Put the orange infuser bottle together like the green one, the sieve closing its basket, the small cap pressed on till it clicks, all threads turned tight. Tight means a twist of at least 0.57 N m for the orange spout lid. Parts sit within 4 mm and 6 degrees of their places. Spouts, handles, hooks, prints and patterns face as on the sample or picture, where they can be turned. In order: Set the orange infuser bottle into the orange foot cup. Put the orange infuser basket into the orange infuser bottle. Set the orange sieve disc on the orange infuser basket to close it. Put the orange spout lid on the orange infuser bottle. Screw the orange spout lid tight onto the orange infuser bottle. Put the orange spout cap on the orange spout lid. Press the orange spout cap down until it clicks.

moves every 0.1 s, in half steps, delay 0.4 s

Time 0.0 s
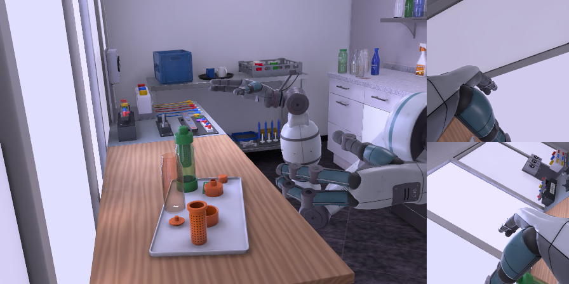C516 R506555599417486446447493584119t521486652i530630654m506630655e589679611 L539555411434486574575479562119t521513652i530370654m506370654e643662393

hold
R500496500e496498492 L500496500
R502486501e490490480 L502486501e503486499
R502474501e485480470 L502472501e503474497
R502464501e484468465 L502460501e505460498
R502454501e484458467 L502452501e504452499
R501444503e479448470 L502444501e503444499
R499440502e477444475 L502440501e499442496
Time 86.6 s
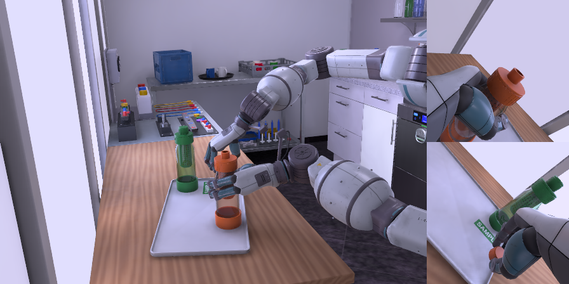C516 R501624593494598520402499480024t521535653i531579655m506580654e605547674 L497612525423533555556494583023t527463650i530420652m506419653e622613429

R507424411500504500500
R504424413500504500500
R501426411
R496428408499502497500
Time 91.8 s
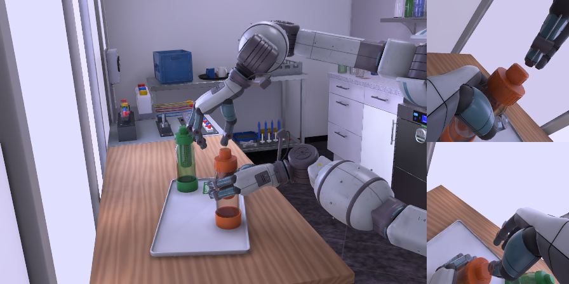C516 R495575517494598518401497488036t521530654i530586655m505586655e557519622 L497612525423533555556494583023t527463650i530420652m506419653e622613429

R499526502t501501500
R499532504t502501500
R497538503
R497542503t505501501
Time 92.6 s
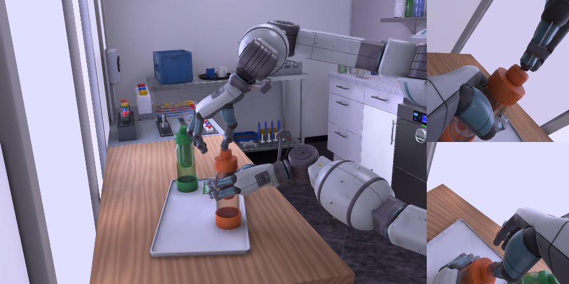C516 R495579516496598518401498488036t516530652i530586655m505586655e556519621 L497612525423532555556494583023t526463650i530420652m506419653e622613430

R495540509t513500502 Lt503481495i500513497m500503499
R494534506t514500502 Lt501494498i500505499m500501499
R494528506 L498496499t500501500i499500500m500499500
R494518504t514500501 Li499500500
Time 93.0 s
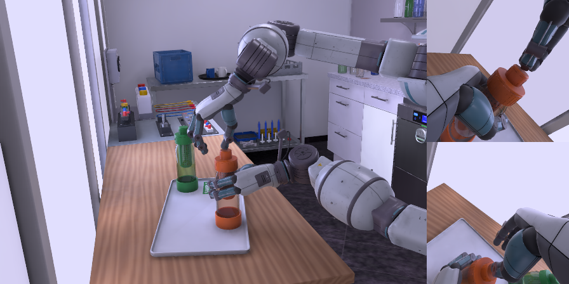C516 R495579516497598518401499488035t516531652i530586655m505586655e556519621 L497613525423533555556494583023t527463650i530420652m506419653e622613430

R496506505t514501501 L500496500500500500500i500500499
R497494503e504496506 L499496502t501500500i501500500m500499500
R497482501t510502500e505488504 L501496503t501502500i501499500m500497500
R498466499 L501496503t499509501i500492501m500490500
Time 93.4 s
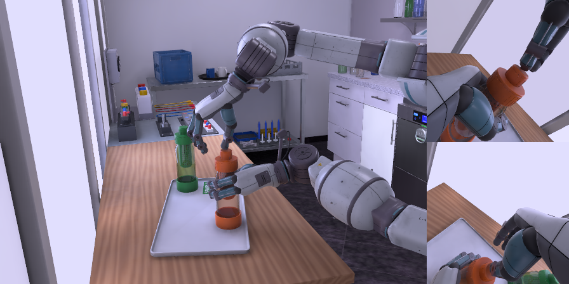C516 R495578517497598519401499488036t519530653i530586655m505586655e556519621 L497612525423532555556494583027t526465650i529418653m505418653e622613430

R501456504t494500500 Lt496516502i500485502m500487501
R497446522499492502500t490499500 Lt496518503i500481502m500486501
R491444545499482502500 Lt497515502i500485501m500487501
R487452569499474502500e544506574 Lt498513501i500489500m500488500
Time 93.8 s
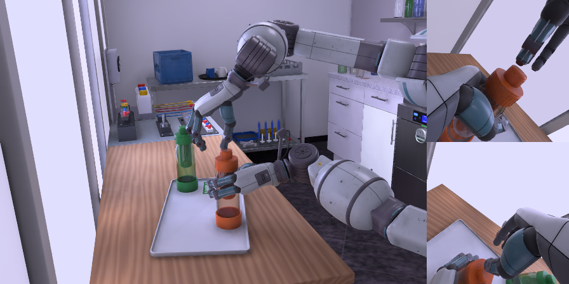C516 R494575517495598518401497488034t532531654i530586655m505586655e557518622 L497612525423532555556494583033t526468651i530415653m505414653e622614429

R484460583500470500500 Lt499510500i500491500m500489500
R482464589500468500500 L500502500i500495500
R483468587498468499500 L503504497
R484470579497472501500 L504502493
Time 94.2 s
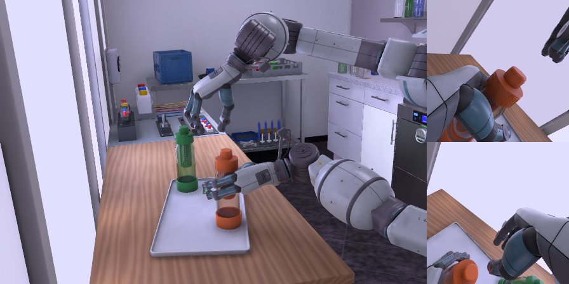C516 R493564525492598518403496477035t522531654i530586655m505586655e562517631 L498611525423532555556494583071t522487654i530395655m505397654e622613429

R487472569499474502500 L504500493
R491478552500480500500 L504500495
R494488536501486498500 L503502497e500496494
R496496518
